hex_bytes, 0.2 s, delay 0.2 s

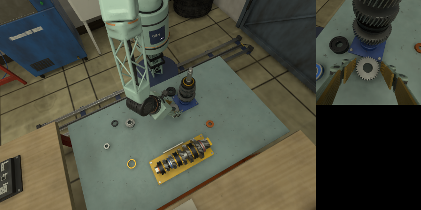R 32 839 385, 43 85 32, 60 0 -80, 79. Camera 1618, -7 90 44, 100 7 0

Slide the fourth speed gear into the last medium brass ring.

800800800800800800A92
